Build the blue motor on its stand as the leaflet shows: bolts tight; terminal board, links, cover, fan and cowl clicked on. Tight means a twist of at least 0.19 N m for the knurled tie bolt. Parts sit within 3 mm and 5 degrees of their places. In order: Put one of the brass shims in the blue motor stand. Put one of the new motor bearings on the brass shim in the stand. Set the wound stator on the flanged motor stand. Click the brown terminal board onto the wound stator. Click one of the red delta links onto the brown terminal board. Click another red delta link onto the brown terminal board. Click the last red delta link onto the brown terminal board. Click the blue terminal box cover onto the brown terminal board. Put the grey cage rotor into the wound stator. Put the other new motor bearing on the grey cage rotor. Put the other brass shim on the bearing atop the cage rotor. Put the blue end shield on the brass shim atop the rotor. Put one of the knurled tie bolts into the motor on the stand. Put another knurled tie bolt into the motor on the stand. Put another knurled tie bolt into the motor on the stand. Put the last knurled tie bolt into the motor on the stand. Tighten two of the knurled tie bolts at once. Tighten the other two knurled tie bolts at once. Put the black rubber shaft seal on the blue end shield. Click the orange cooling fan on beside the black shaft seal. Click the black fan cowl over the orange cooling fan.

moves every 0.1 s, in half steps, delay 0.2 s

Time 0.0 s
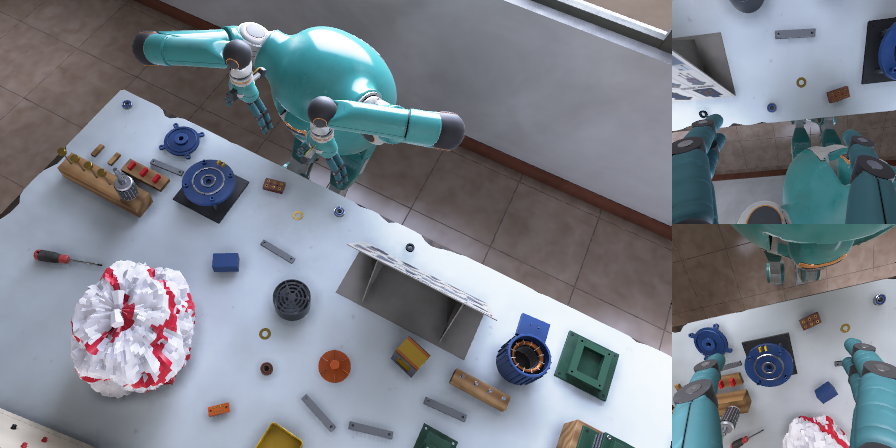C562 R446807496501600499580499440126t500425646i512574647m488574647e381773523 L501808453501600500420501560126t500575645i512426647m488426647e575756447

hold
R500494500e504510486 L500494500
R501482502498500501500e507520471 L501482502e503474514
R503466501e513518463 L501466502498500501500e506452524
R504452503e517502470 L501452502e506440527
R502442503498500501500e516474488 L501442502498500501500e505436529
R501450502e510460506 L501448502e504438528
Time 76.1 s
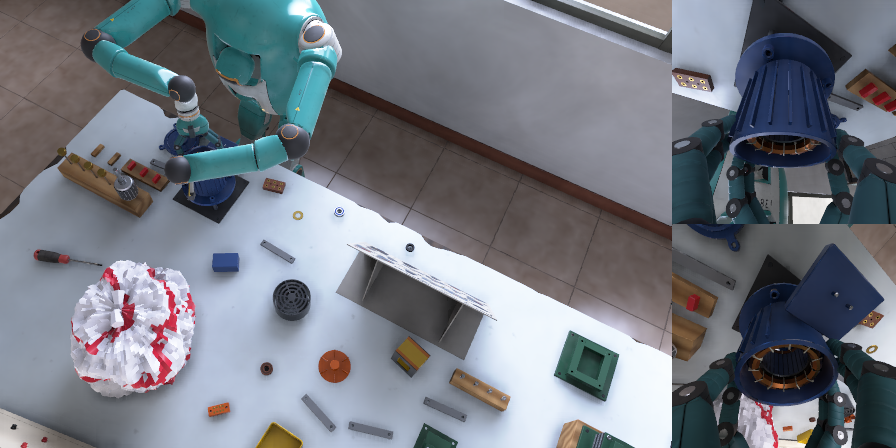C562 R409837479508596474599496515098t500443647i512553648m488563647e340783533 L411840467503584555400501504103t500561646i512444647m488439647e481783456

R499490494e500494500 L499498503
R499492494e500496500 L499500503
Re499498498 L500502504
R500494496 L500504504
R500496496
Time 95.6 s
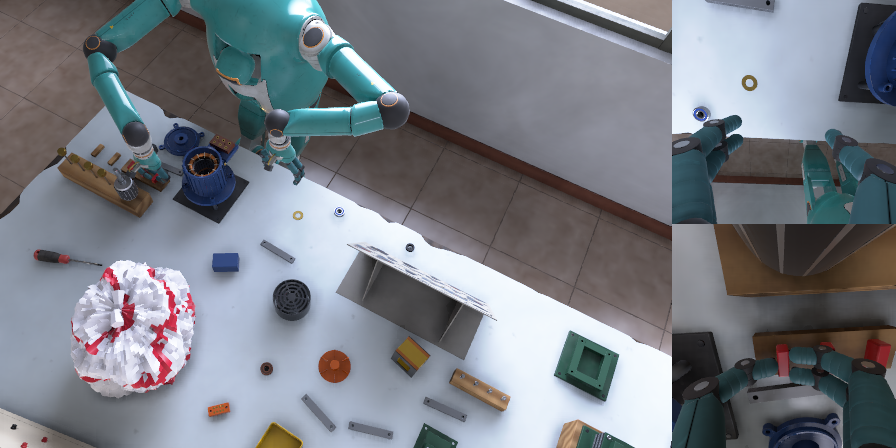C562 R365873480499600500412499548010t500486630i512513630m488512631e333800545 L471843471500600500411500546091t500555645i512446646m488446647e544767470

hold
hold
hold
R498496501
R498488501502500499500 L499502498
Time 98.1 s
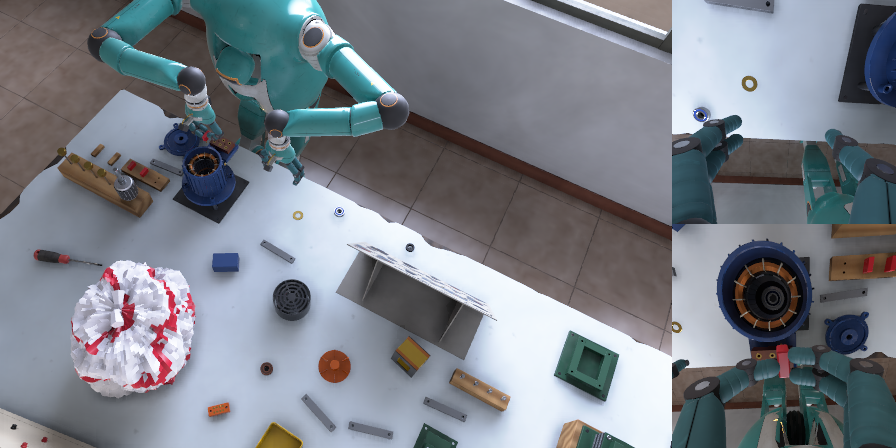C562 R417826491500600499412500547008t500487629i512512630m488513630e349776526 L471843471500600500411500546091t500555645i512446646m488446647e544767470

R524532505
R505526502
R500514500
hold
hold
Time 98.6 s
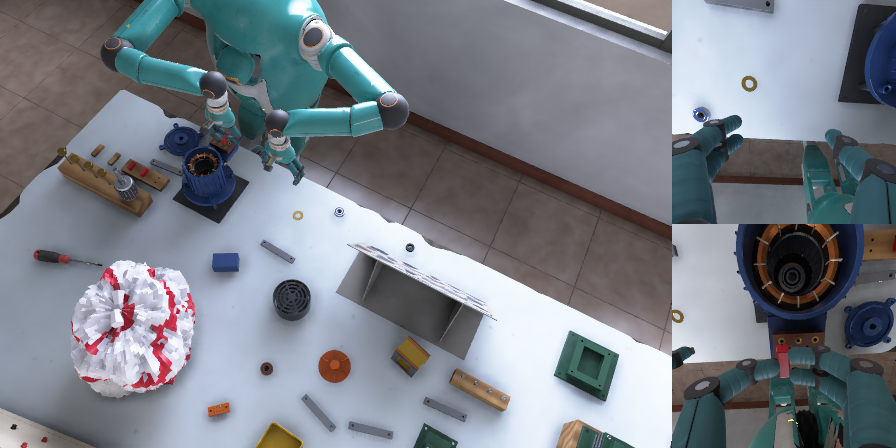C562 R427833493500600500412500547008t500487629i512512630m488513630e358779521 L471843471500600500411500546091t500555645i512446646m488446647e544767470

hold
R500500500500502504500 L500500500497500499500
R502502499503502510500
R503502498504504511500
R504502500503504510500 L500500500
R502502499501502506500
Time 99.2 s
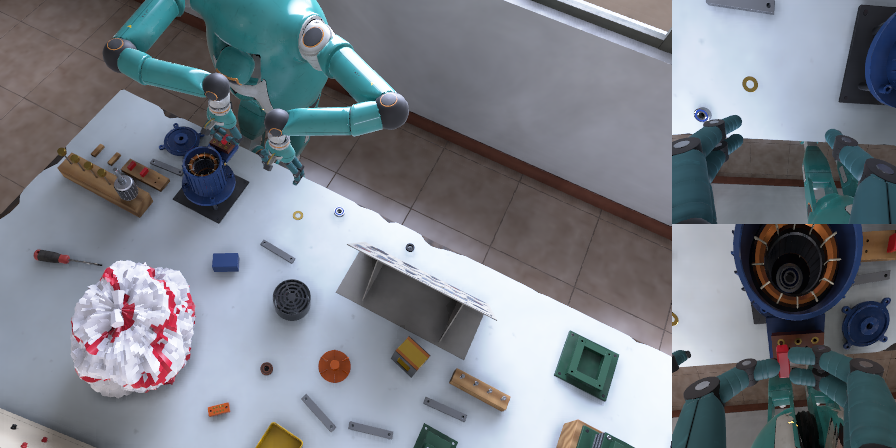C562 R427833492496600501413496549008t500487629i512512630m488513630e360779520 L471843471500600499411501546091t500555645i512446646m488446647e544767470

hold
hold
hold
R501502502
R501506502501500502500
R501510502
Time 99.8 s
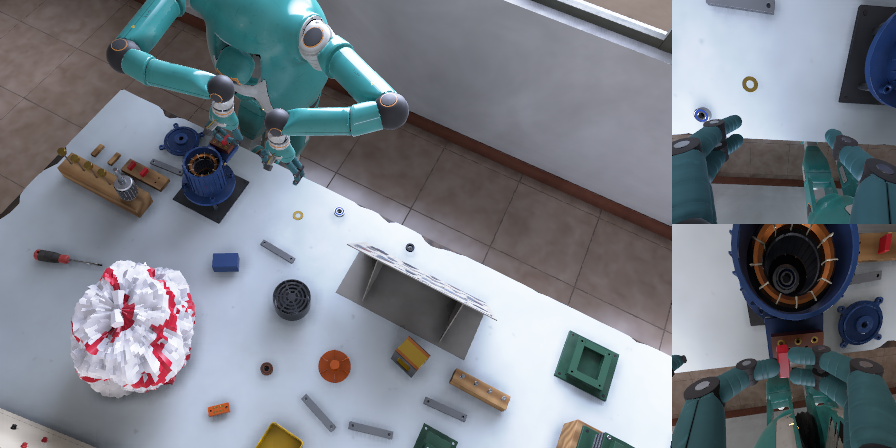C562 R427834492492600502414492550008t500487629i512512630m488513630e363778519 L471843471500600499411501546091t500555645i512446646m488446647e544767470

R500512500501502502500
R498512501
R500512500t500505498i500495497
R500510500
R500508500
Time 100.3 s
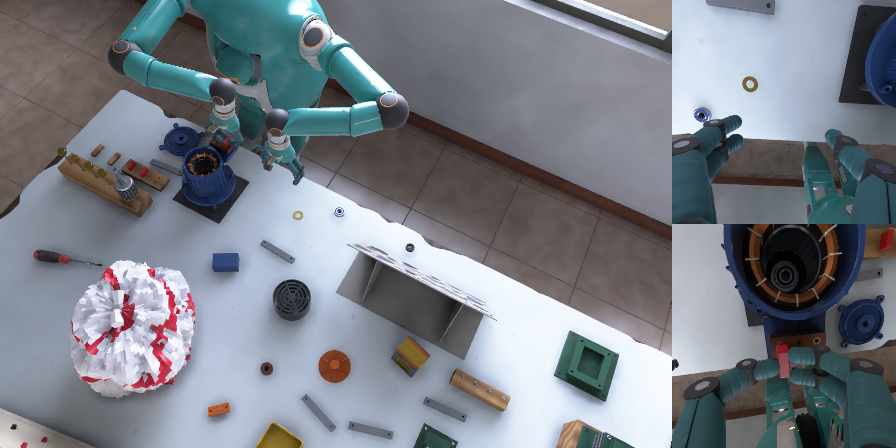C562 R427836493490600503414490550008t500487629i512512630m488513630e363779519 L471843471500600499411501546091t500555645i512446646m488446647e544767470

R500506500
R500506500
R500506500
R500506500
hold
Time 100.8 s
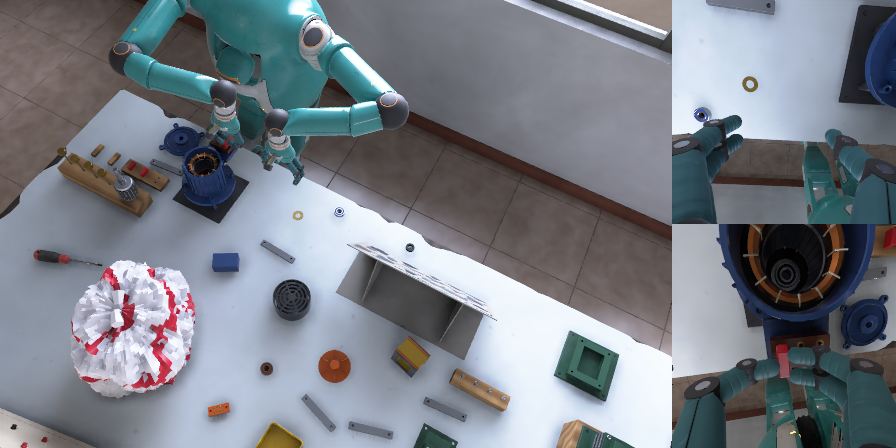C562 R427838493491600503414490550008t500487629i512512630m488513630e363780519 L471843471500600499411501546091t500555645i512446646m488446647e544767470

R498506501
R498508501
R498510501
hold
R500500500
hold
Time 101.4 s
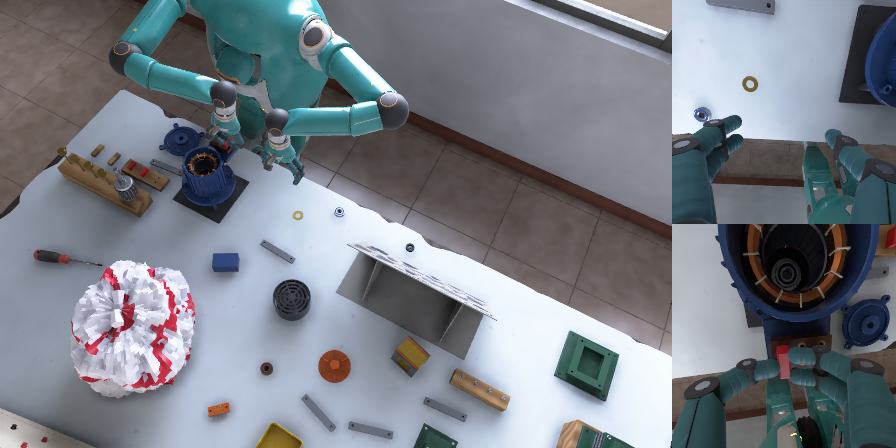C562 R427839493491600503414491550008t500488629i512512630m488513630e363781519 L471843471500600499411501546091t500555645i512446646m488446647e544767470

hold
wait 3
R498504501t500508496i500492497m500494497
R498508501t500513492i500488494m500489494
R498512501t500516489i500485492m500486492
R497514502
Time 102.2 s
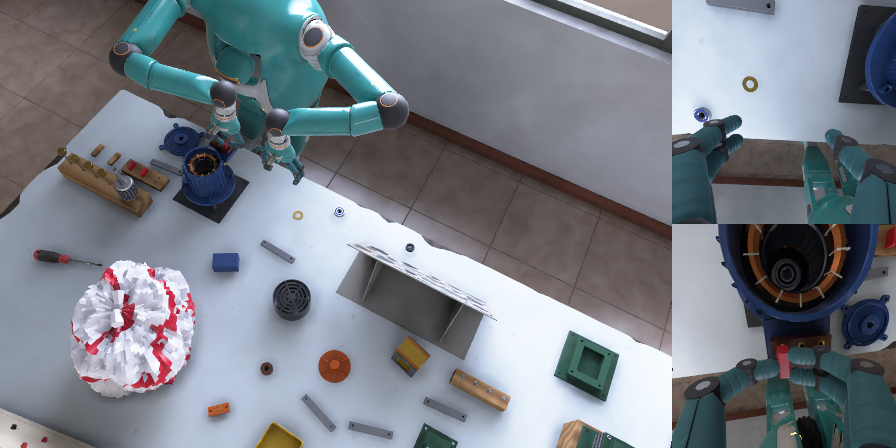C562 R427839493491600503414491550007t500488629i512512630m488513630e363781519 L471843471500600499411501546091t500555645i512446646m488446647e544767470

R497516502t500516490m500487493
R497516502
R497516502
hold
Rt500517489
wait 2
R497512502501500502500
R497508502
R497504502
R497502502
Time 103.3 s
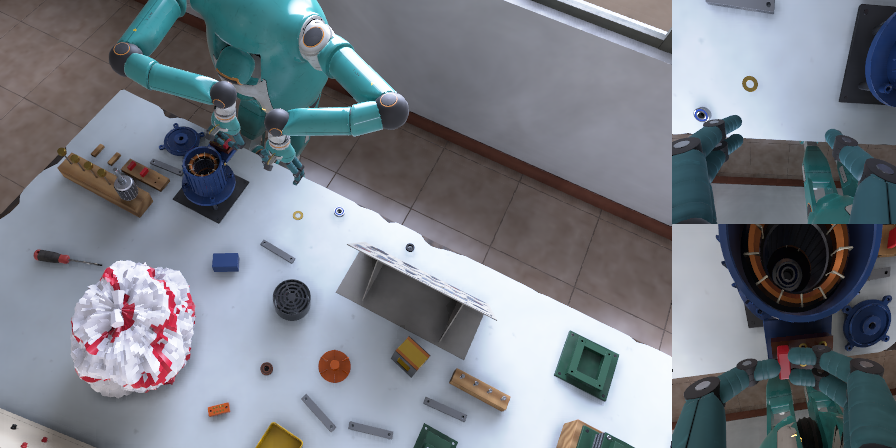C562 R427839492491600502414491550007t500488628i512512629m488512629e363781519 L471843471500600499411501546091t500555645i512446646m488446647e544767470

R497502502
hold
R497502502
hold
hold
R497500502
hold
hold
R497498502
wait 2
R498498501t500513491i500489494m500490495
R498496501t500505497i500496498m500496498
Rt500499500i500501500m500501500
R498496501t500498500i500502500m500502500
R498496501t500497500i500503500m500503500
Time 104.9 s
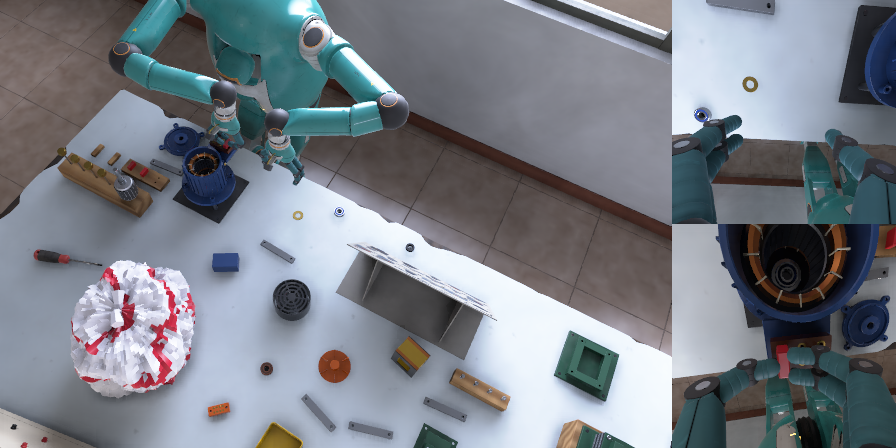C562 R427839493491600503414491550007t500487629i512511630m488512630e363781519 L471843471500600499411501546091t500555645i512446646m488446647e544767470

Rt500496500i500504500m500504500
Rt500495499i500505500m500504500
hold
Rt500498500m500502500
R500498500t500498500i500503500m500503500
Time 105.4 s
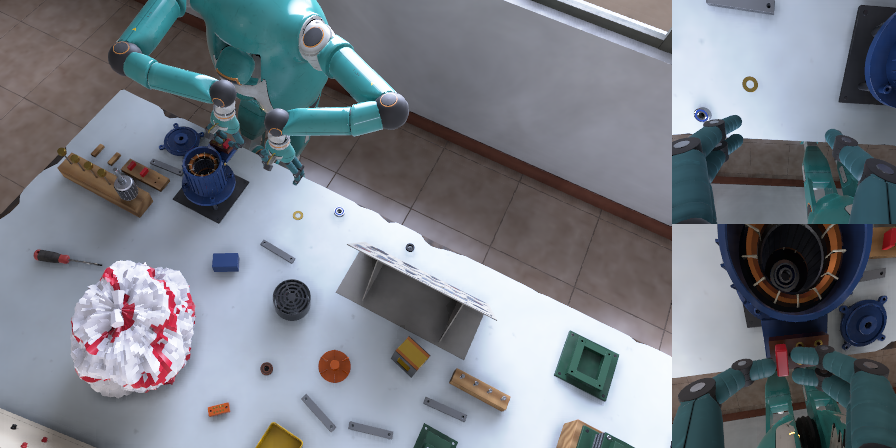C562 R427838493490599503414490550016t500482630i512515630m488516630e363780519 L471843471500600499411501546091t500555645i512446646m488446647e544767470

R500488500
R500474500 L500500500503500501500
R497456499
R480448497499500498500
R442458494500498496500
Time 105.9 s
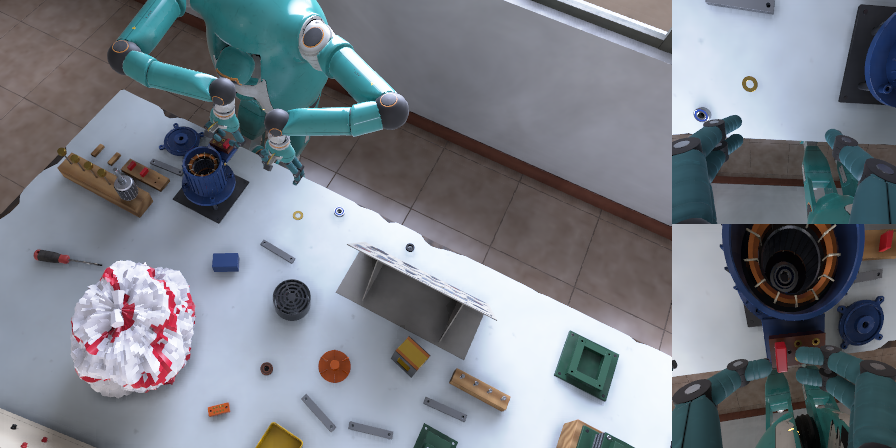C562 R427835493490600503414490550023t500479629i512519630m488519630e363779519 L471843471500600500411500546091t500555645i512446646m488446647e544767470

R407476490
R390490488501498497500
R389500489501498497500
R389510489501500497500
R390516488499500498500
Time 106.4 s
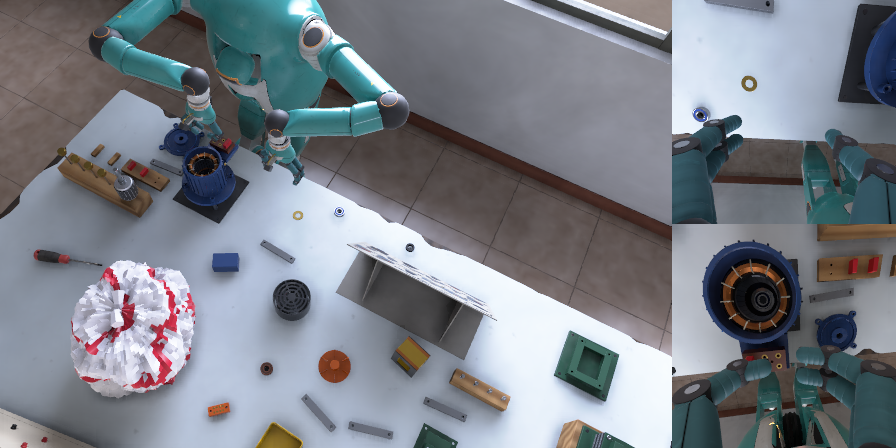C562 R409826491493600502413493549023t500479629i512520630m488520630e349774527 L471843471500600500411500546091t500555645i512446646m488446647e544767470

R392524487498498497500
R393532488
R396540489499498498500
R400550489501498497500
R407560490500500496500
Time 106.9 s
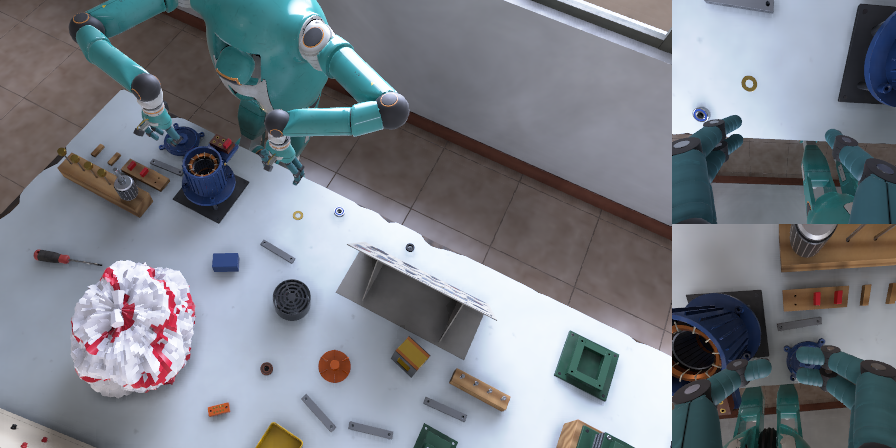C562 R379831488496600501413496548023t500479629i512520630m488520630e331778543 L471843471500600500411500546091t500555645i512446646m488446647e544767470

R420572492498500497500
R447586495497498499500
R474594498499498498500
R493586499
R498568501
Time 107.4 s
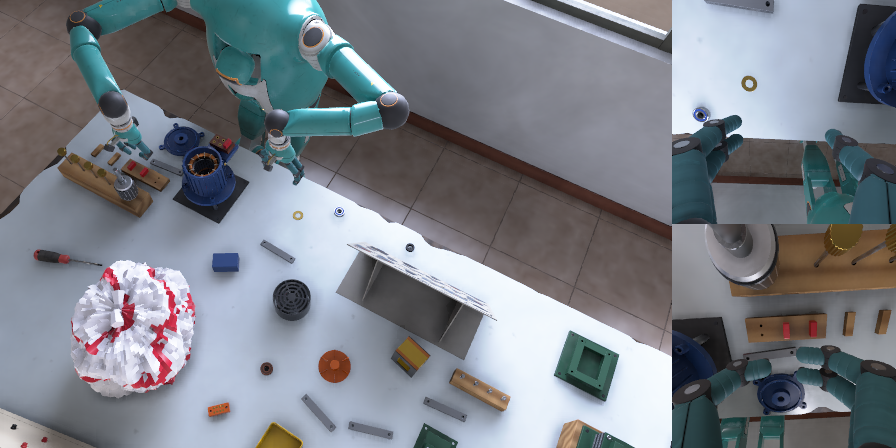C562 R356849486499600500412499547023t500479629i512520630m488520630e325787553 L471843471500600500411500546091t500555645i512446646m488446647e544767470

R500544500
R500526500
hold
hold
hold
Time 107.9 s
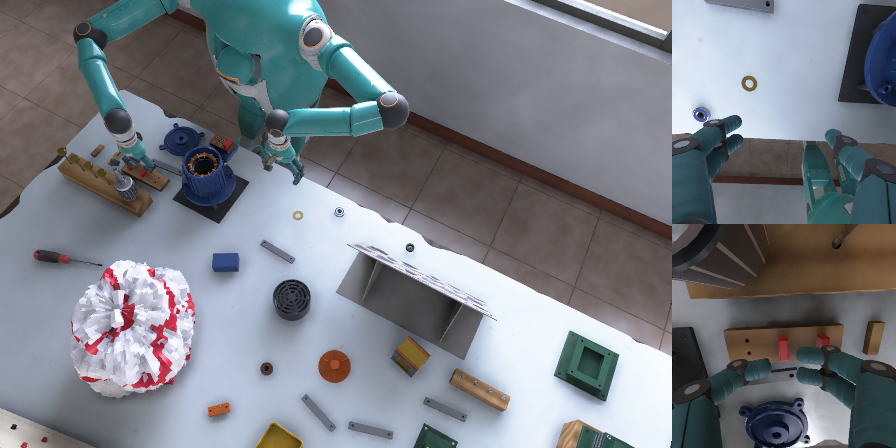C562 R355866486500600500412500547023t500479629i512520630m488520630e326795553 L471843471500600500411500546091t500555645i512446646m488446647e544767470

R500500500
R500502500
R500510500
R501518502499498498500
R499528503
R498532501
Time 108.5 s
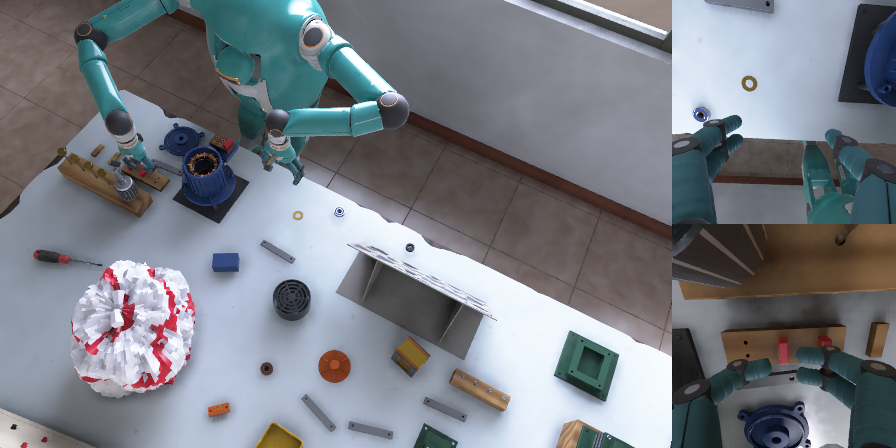C562 R355867486500600500412500547023t500479629i512520630m488520630e326795553 L471843471500600500411500546091t500555645i512446646m488446647e544767470

R500526500
R500516500
R500510500
R500510500500500500500m500501501
Rt500506501i500496501m500496501
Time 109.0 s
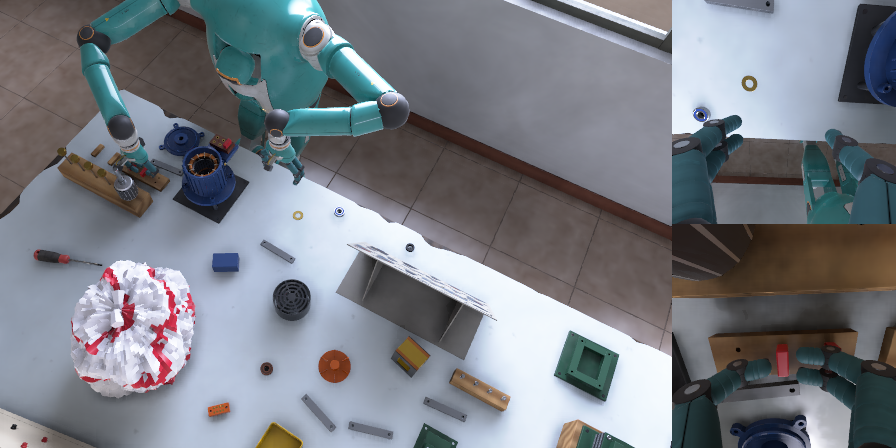C562 R355873486500600500411500546023t500479629i512520630m488520630e327798553 L471842471500600500411500546091t500555645i512446646m488446647e544767470

hold
Rt500505500
Rt500503500i500495500m500495500
Rt500503500i500495500m500495500
Ri500495500m500495500
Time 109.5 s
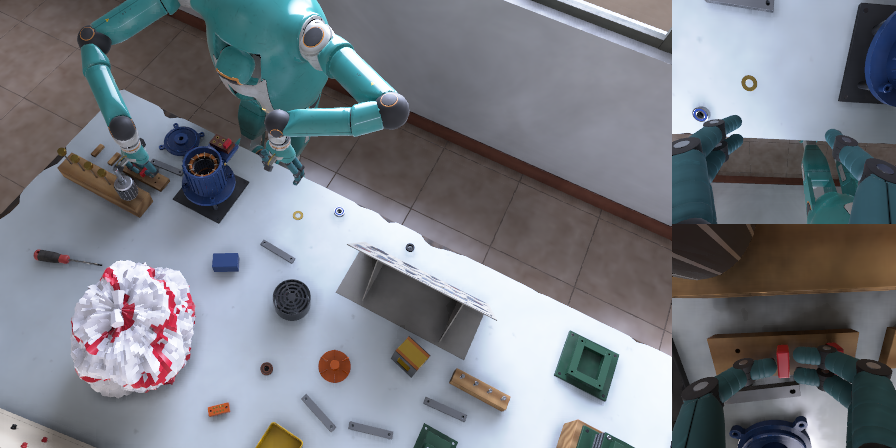C562 R355874486500600500411499546015t500484630i512516631m488516631e327799553 L471843471500600500411500546091t500555645i512446646m488446647e544767470

Rt500503500i500495500m500495500
Rt500499499i500499500m500499500
Rt500502497i500498498m500499498
Rt500504496i500497497m500497497
Rt500506496
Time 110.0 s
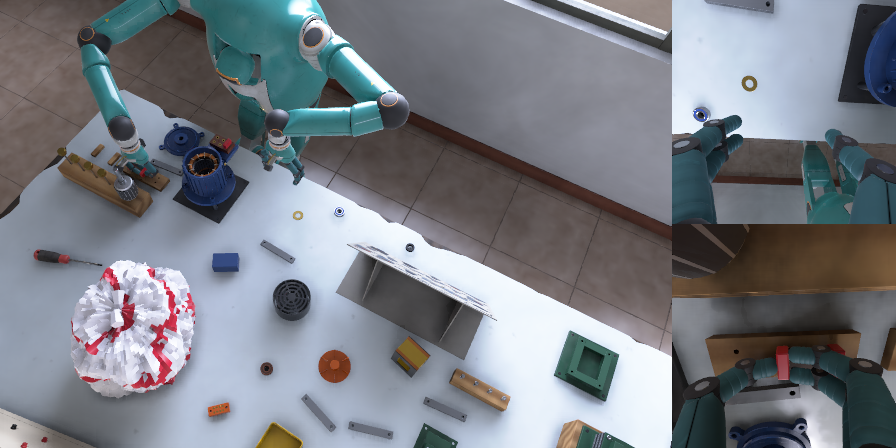C562 R355874486500600500411500546010t500485630i512512631m488512631e327799553 L471843471500600500411500546091t500555645i512446646m488446647e544767470

Ri500496498m500496498
Rt500505498m500496499
hold
hold
R500492500
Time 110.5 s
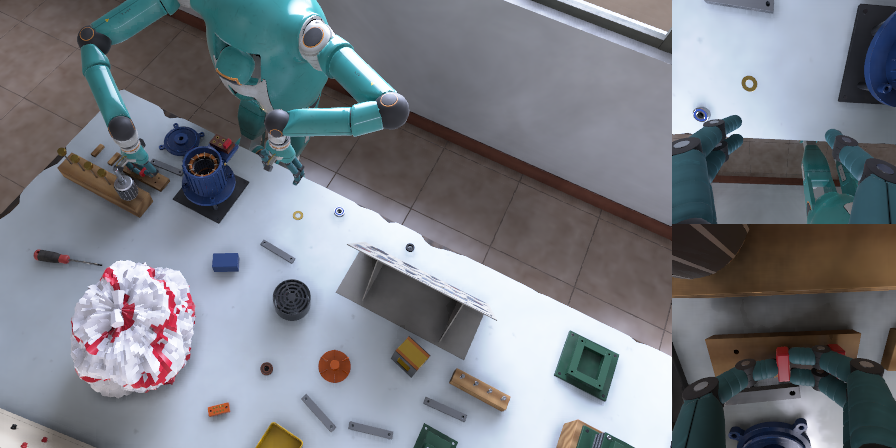C562 R355874486500600500411500546008t500487628i512512630m488512630e327799553 L471843471500600500411500546091t500555645i512446646m488446647e544767470

R500482500
R500476500
R503472501
R500460500
R499444498
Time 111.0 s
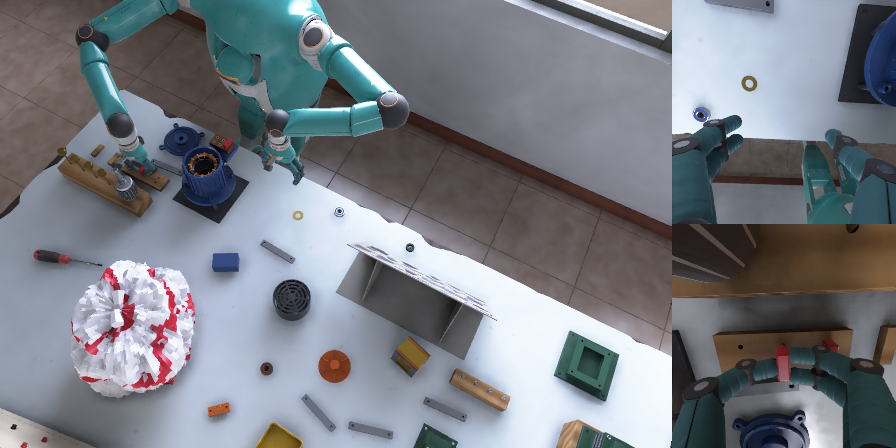C562 R355870486500600500411500546008t500487629i512512630m488512630e326797554 L471843471500600500411500546091t500555645i512446646m488446647e544767470

R503422501
R510406501
R533404507
R561414512
R585432517501502502500
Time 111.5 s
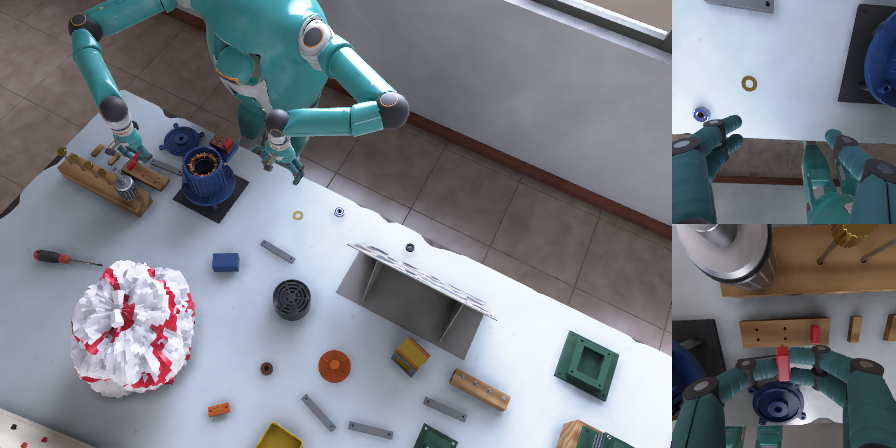C562 R356850486500600499411501546008t500487629i512512630m488512630e324788554 L471843471500600500411500546091t500555645i512446646m488446647e544767470

R602450519
R610464521
R610470521
R610470521
R610470521m500495497e550480445
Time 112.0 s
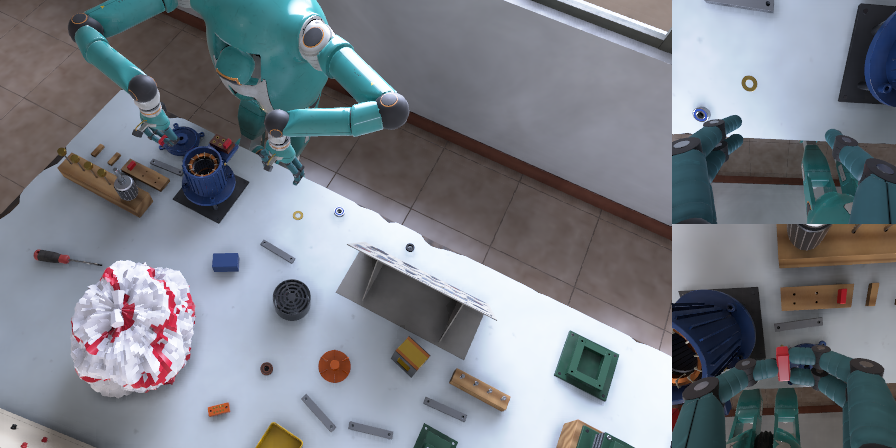C562 R382835491499600499412500547008t500487629i512512630m488512630e329781545 L471843471500600500411500546091t500555645i512446646m488446647e544767470

R608472522
R604480522
R585498517
R559516511
R529524507
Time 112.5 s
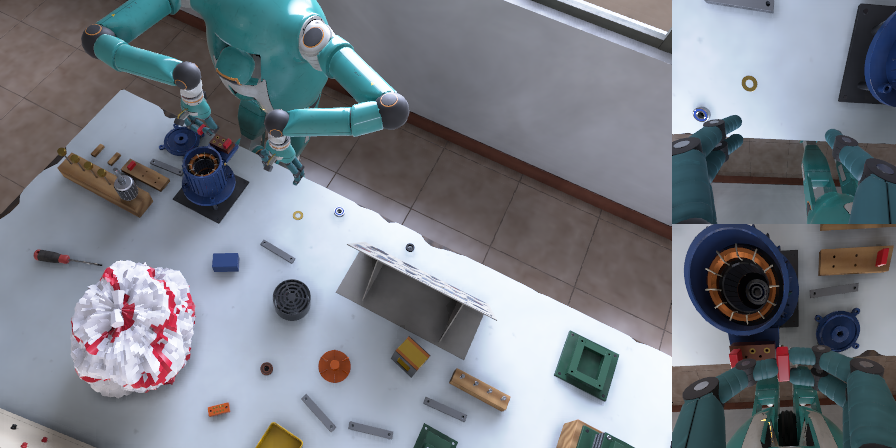C562 R412828497499600500412499547008t500487629i512512630m488511630e344777530 L471843471500600500411500546091t500555645i512446646m488446647e544767470

R508522502
R500514500
hold
hold
hold
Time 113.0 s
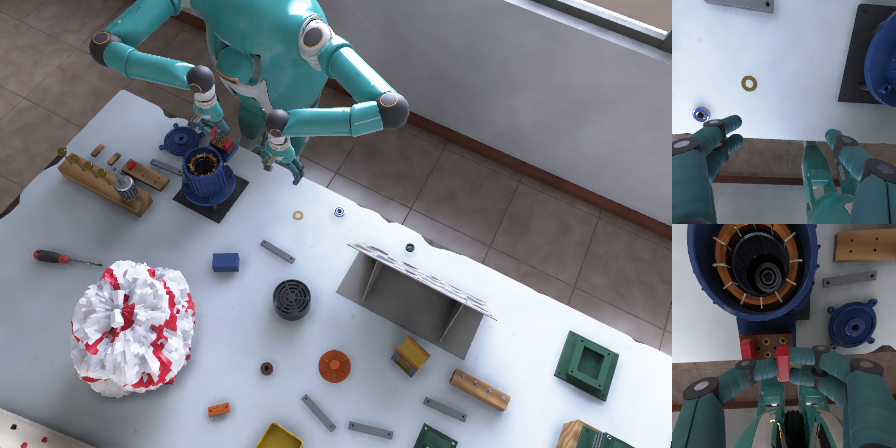C562 R417833498499600500412500547008t500487629i512512630m488511630e349780526 L471843471500600500411500546091t500555645i512446646m488446647e544767470

R500504500
R500508500501498502500
R500510500504498503500
R500510500504498503500
R500512500t500504499i500495498
R500512500501498502500
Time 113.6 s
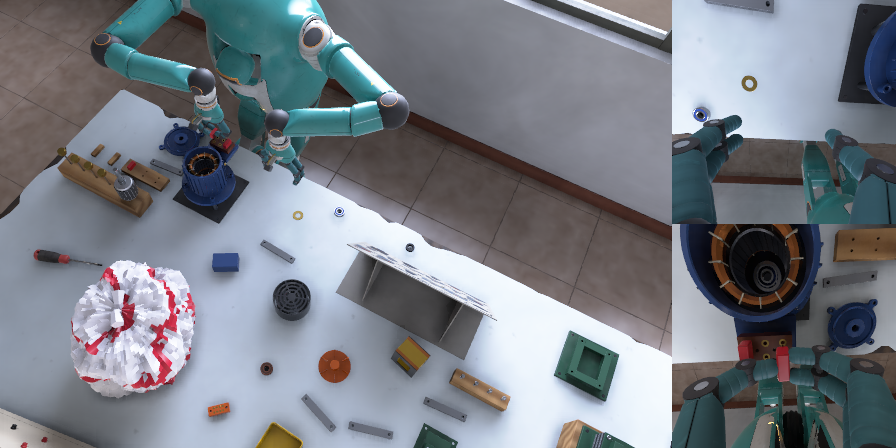C562 R417834498498600502411498546008t500487629i512512630m488511630e350780526 L471843471500600500411500546091t500555645i512446646m488446647e544767470

R500510500
R500510500
R500510500
R500510500
hold
